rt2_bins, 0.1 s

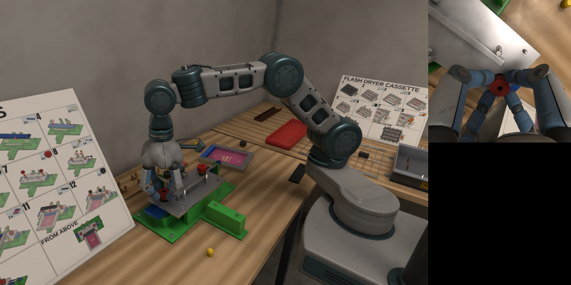R 517 259 104, 0 0 -100, 13 99 0, 29, tips 0 -24 158, 25 0 158, 0 24 158, -23 0 158. Base. Camera 78 683 551, 50 -75 -44, -82 -57 5

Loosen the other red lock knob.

0 128 128 128 128 128 128 239 128 135 125 117 128 122 128 117 122 139 128 122 128 128 128
